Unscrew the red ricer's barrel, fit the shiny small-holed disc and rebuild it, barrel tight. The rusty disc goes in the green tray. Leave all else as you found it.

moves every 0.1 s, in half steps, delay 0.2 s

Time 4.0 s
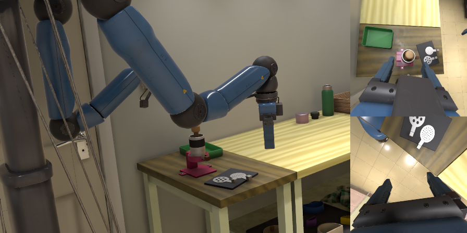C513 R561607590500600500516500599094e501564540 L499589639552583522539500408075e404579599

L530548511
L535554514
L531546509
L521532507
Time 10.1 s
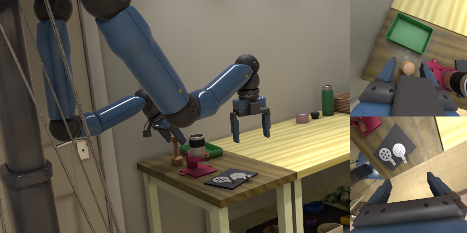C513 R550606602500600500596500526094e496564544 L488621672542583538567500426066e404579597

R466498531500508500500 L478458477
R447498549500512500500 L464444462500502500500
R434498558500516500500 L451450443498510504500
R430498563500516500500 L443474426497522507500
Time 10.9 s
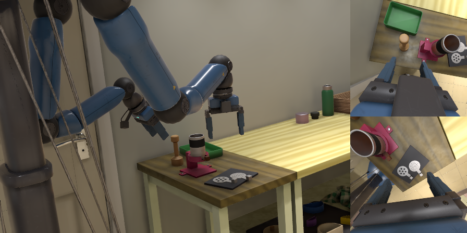C513 R527605622500600499600500507094e489562554 L471609650543586527551502414066e386574582

R431500561500516500500 L443506413493530510500
R433498562500516500500 L442506415496528509500
R444498552502514501500 L449506427497524507500
R462498536502510501500 L464504449496518505500
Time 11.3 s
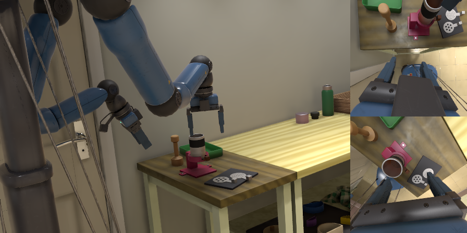C513 R512605636500600499600500495094e484557563 L458611630542590515531501405066e372566572

R478500519 L482504472497510503500
R492500507 L494502489
hold
hold
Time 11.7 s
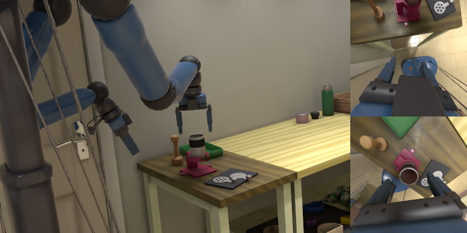C513 R506605641500600500600500490094e482555566 L453611623541591509522500402066e366562568

hold
R500514500
R500528500500502500484
R501538498
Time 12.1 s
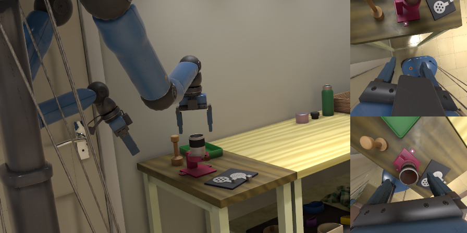C513 R507606642500600500600500490094e482555566 L453611623540591509522500402066e366562568

R503542499
R501540498
R500530500
R498516499
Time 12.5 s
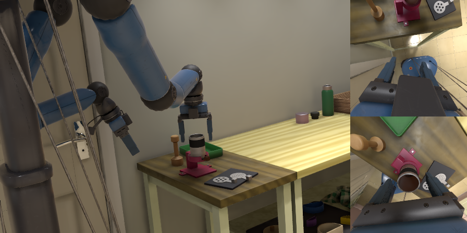C513 R507615641500600500599500489078e482556566 L453611623540591509522500403066e366562568

hold
hold
R500498500501500498460
R500500500500500500460
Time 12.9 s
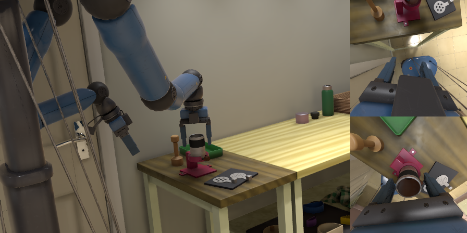C513 R507617641500600500599500489078e482556566 L453611623540591509522500402066e366562568

R500500500500500500460
hold
R500500500500500500460
R500500500500500500490
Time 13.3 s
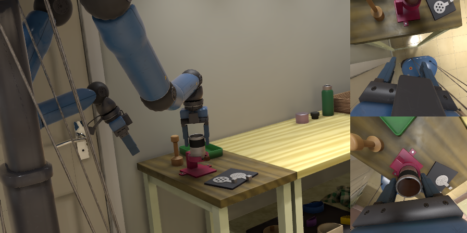C513 R507617642500600500599500489054e482556565 L453611623540591509522500402066e366562568

R500500500500500500490
R500500500500500500490
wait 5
R500500500500472500500 L501500498502512505500
R500498500500442500500 L499500497503522508500
R500498500500418500500 L498500499504528511500
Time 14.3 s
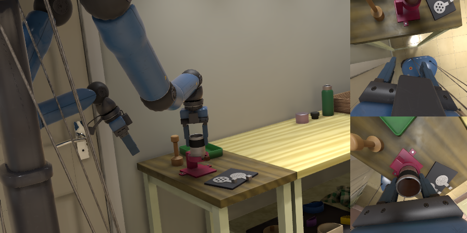C513 R507617642500600500600500492054e482556566 L453611623540591509521500402066e367562569

R500498500500400500500 L498500499504532511500
R500498500500392500500 L497500497504532511500
R500498500500392500500 L497500497505532513500
R500498500500392500500 L496500498505534513500
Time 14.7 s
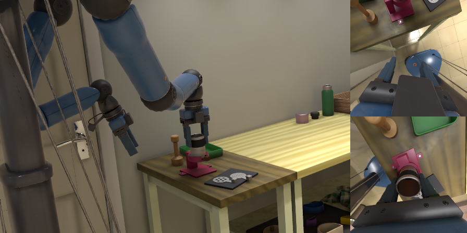C513 R507617642500600500583500555054e482556565 L453612622534594504499504400066e371565571

R500498500500392500500 L496500498504534511500
R500500500500392500500 L496502498504532511500
R500500500500392500500 L498502499505532513500
R500500500500392500500 L496500498505532513500
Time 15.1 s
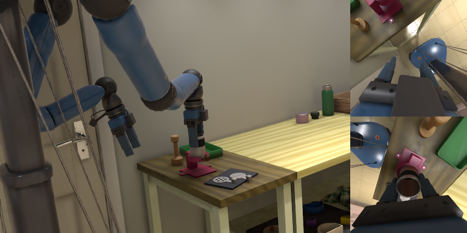C513 R507617642500600500516500599054e482556566 L452612622526596499473507404066e374568575

R498500499500392500500 L496500500504532511500
R498500499500392500500 L496500500504532511500
R499500497500392500500 L498500499505534513500
R501500498500390500500 L498500499505534513500
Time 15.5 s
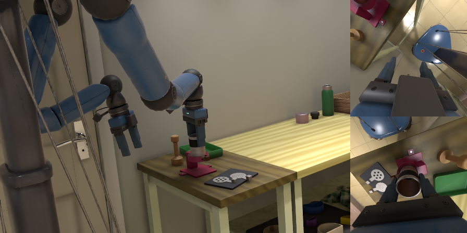C513 R507617642500600500439500579054e482556566 L451612622517598497450507414066e377571580

R501500498500390500500 L498500499504532511500
R501500498500392500500 L496500500504532511500
R501500498500392500500 L496500500504532511500
R501500498500392500500 L497498501504528511500
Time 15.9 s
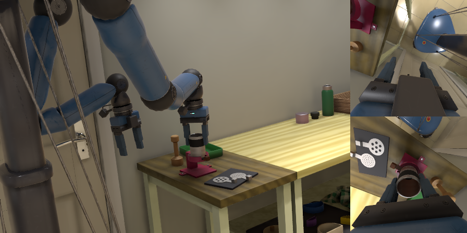C513 R507617642500600500400500508054e482556566 L451612622508600498429504430066e379573585

R501500498500392500500 L498498499503522508500
R501500498500392500500 L500500500502512505500
R501500498500392500500
R501500498500392500500
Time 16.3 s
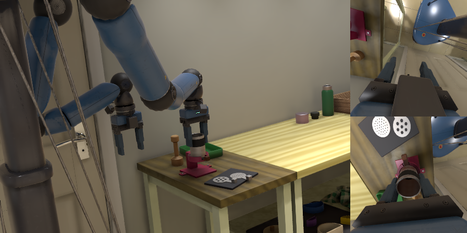C513 R507617642500600500426500433054e482556566 L450612622500600500417500445066e381574587

R501500498500392500500
R501500498500392500500
R501500498500392500500
R501500498500392500500
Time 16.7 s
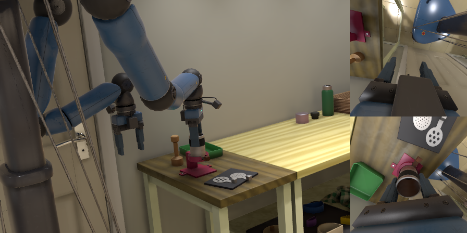C513 R507616642500600500499500400054e482556566 L450612622500600500416500445066e381574587

R501500498500394500500
R500500500500410500500
R500500500500430500513
R500500500500460500500
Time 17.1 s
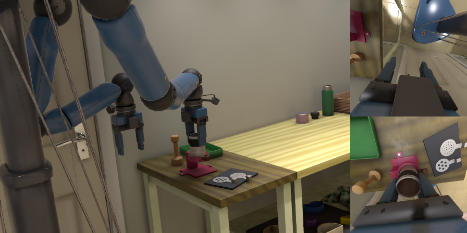C513 R507616642500600500571500429054e482556566 L450612622500600500416500445066e381574587

hold
hold
hold
hold
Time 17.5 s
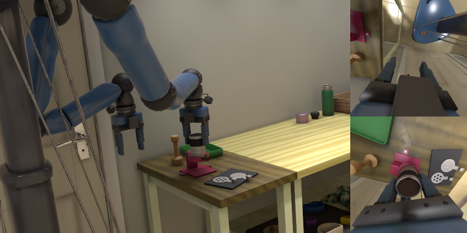C513 R507616641500600500586500449067e482556566 L450612622500600500416500445066e381574587

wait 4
R502500501
hold
hold
hold
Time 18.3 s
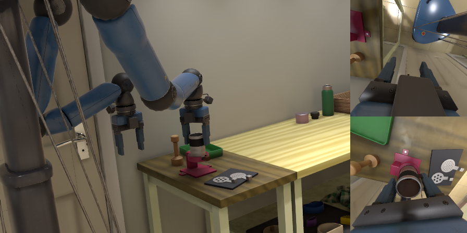C513 R507616642500600500586500449067e482555566 L450612622500600500416500445066e381574587

R498500499500546500500
R498500499500592500500
R500498500500608500500
R500498500500610500500
R500500500500610500500
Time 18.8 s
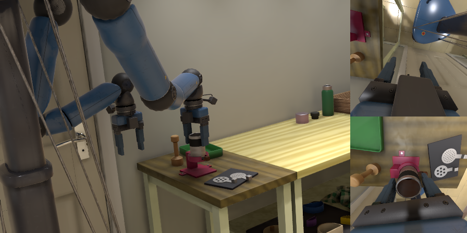C513 R507616642500600500555500417067e482556566 L450612622500600500416500445066e381574587

R500500500500610500500
R500500500500610500500
R500500500500610500500
R500500500500610500500
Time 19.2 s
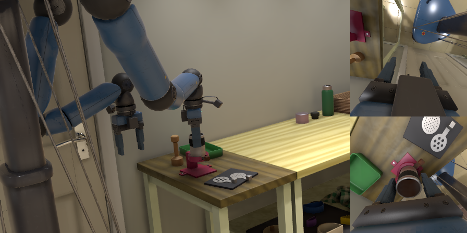C513 R507616642500600500475500403067e482555566 L450612622500600500416500445066e381574587

R500498500500610500500
R500498500500610500500
R500500500500610500500
R500500500500610500500
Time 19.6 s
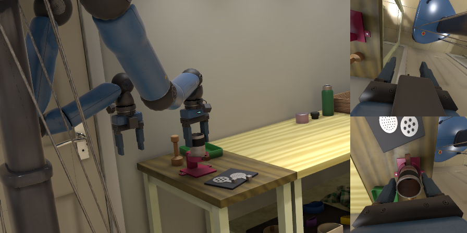C513 R507616642500600500411500454067e482555566 L450612622500600500416500445066e381574587

R498500499500610500500
R498498499500610500500
R501500498500608500500
R500500500500608500500
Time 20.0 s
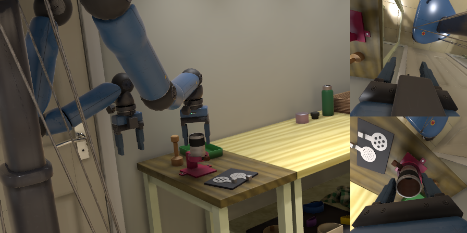C513 R507616642500600500406500535067e482555566 L450612622500600500416500445066e381574587

R500500500500610500500
R500498500500610500500
R500498500500610500500
R500500500502610501500
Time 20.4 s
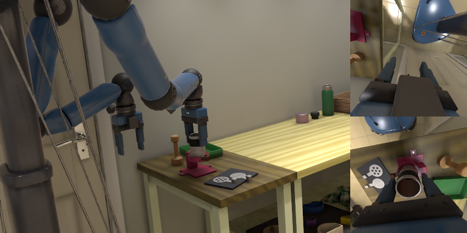C513 R507616642500600500462500593067e482555566 L450612622500600500416500445066e381574587

R500500500501610498500
R501500498500610500500
R500500500500610500500
R500500500500610500500
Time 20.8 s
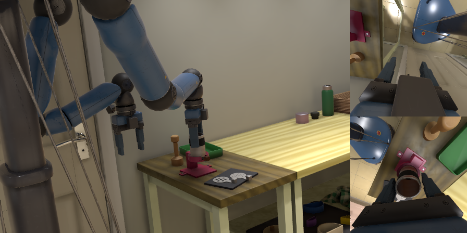C513 R507616642500600500544500590067e482555566 L450612622500600500416500445066e381574587

R498498499500610500493
R498498499500610500500
R500500500501602498500
R500500500501562498500
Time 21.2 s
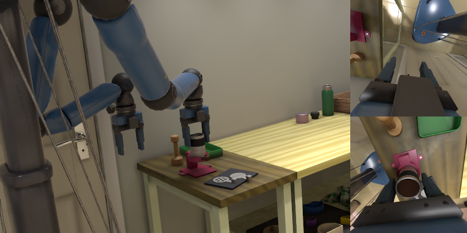C513 R507616642500600500596500528067e482555566 L450612622500600500416500445066e381574587

R500500500500522500500
hold
R500500500500500500460
R500500500500500500460
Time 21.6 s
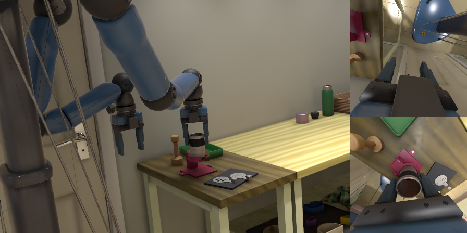C513 R507616642500600500599500489060e482555566 L450612622500600500416500445066e381574587

R500500500500500500490
R500500500500498500490
R500500500500494500490
R500498500500472500500
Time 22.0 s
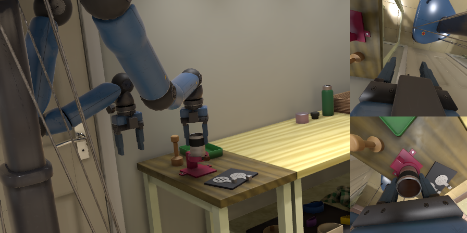C513 R507616642500600500599500490054e482555566 L450612622500600500416500445066e381574587

R500498500500446500500
R500498500500420500500
R501496498500400500500
R501496498500394500500
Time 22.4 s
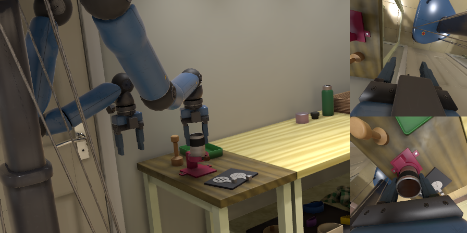C513 R507616642500600500596500528054e482555566 L450612622500600500416500445066e381574587

R500496500500392500500
R500496500500392500500
R502496501500392500500
R502498501500392500500
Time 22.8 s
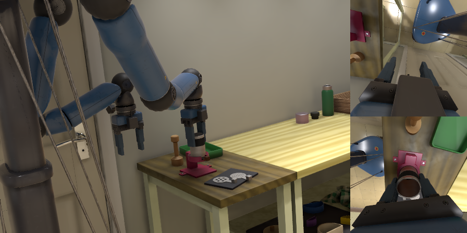C513 R507616642500600500546500589054e481556566 L450612622500600500416500445066e381574587

R502498501500392500500
R502498501500392500500
R502498501500392500500
R502498501498392499500
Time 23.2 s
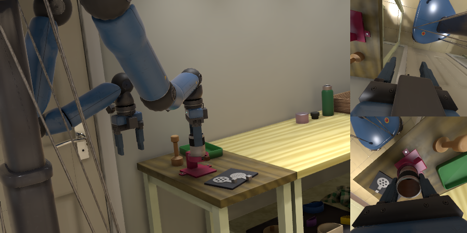C513 R507616642500600500466500594054e482556566 L450612622500600500416500445066e381574587

R502498501498392499500
R502498501498392499500
R502498501498390499500
R502498501498390499500
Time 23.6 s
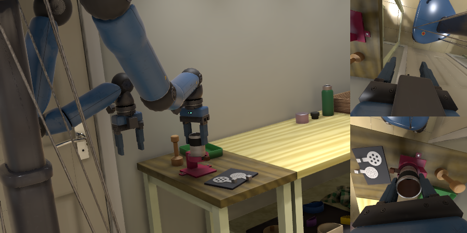C513 R507616641500600500408500539054e482556566 L450612622500600500416500445066e381574587

R501498503498392499500
R501498503501392498500
R501498503501392498500
R499498502501392498500
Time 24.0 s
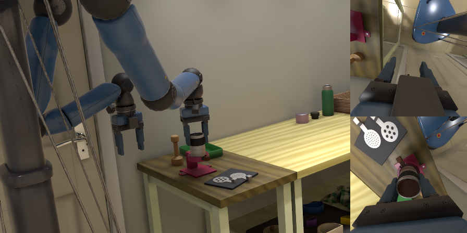C513 R507616641500600500409500458054e482556566 L450612622500600500416500445066e381574587

R499496502501392498500
R499496502501392498500
R499496502501392498500
R499496502501390498500
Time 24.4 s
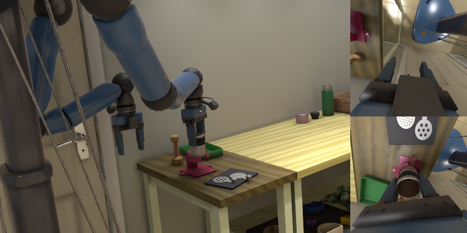C513 R507616642500600500468500405054e482556566 L450612622500600500416500445066e381574587

R499494502501390498500
R500494500501392498500
R500494500500396500500
R500494500500410500500
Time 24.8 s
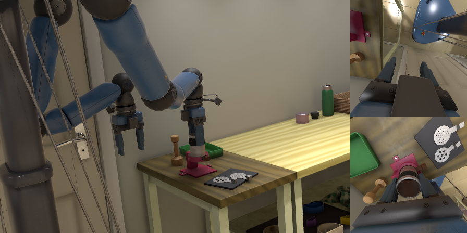C513 R507616642500600500549500413054e482555566 L450612622500600500416500445066e381574587

R500494500500430500500
R500494500500462500500
R500494500500488500500
hold
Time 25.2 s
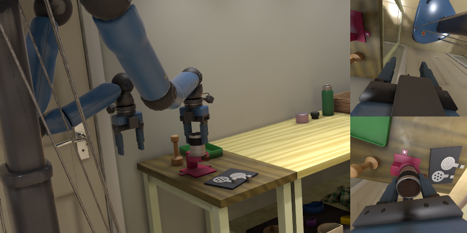C513 R507616642500600500585500448054e482555566 L450612622500600500416500445066e381574587

hold
R498498499
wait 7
R500500500500500500513
hold
hold
hold
